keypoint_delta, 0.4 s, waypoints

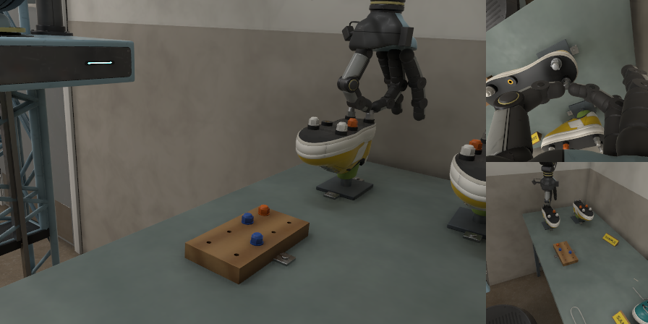R 253 122 778, 0 100 1, 91 0 42, 4, tips 0 -15 159, 30 97 176, 0 12 161, -30 95 175. Camera 1083, 2 30 96, 100 -6 0

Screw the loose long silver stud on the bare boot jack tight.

R499501500505500516498501481t500514491i500500500m500476484r500500500
